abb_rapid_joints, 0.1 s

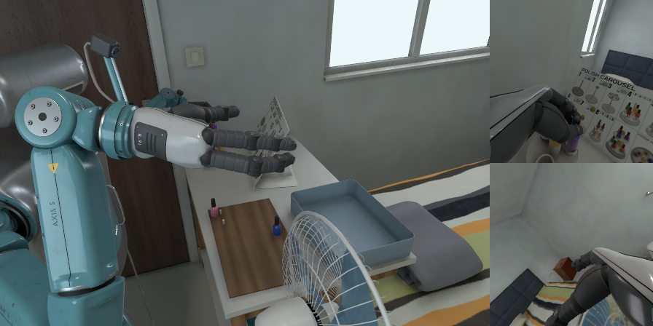R joints 85 39 -14 121 31 -108 116, 520 -299 641, 86 48 -18, 48 -87 -6, 96, tips 15 -12 123, 21 106 124, 4 106 125. L joints 2 59 57 50 84 -67 4, 369 762 229, 66 -45 -60, -57 -82 0, 9, tips 16 -33 124, 23 -57 126, 6 -57 126. Torso joints 318. Base. Camera 507 -663 805, 0 87 -50, 100 -3 -5
T_ROB_R: MoveAbsJ [85.0,38.9,-14.2,120.7,31.2,-108.1,115.9], vmax, fine, tool0;
T_ROB_R: g_MoveTo 96.0;
T_ROB_R: Set_thumb [15.0,-12.0,123.1];
T_ROB_R: Set_index [21.2,105.6,124.2];
T_ROB_R: Set_middle [4.0,106.3,125.3];
T_ROB_L: MoveAbsJ [2.0,59.4,57.4,50.1,84.4,-66.6,4.3], vmax, fine, tool0;
T_ROB_L: g_MoveTo 9.0;
T_ROB_L: Set_thumb [15.6,-33.1,124.5];
T_ROB_L: Set_index [23.5,-56.7,125.6];
T_ROB_L: Set_middle [6.3,-57.4,125.5];
Set_torso [318.1];
Set_base [0.0,0.0,0.0];

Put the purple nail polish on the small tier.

T_ROB_L: MoveAbsJ [1.4,58.5,57.7,51.7,83.8,-65.6,3.9], vmax, fine, tool0;
T_ROB_L: g_MoveTo 0.0;
T_ROB_L: Set_thumb [16.5,-46.5,120.4];
T_ROB_L: Set_index [22.7,-51.1,123.7];
T_ROB_L: Set_middle [6.1,-49.9,122.6];
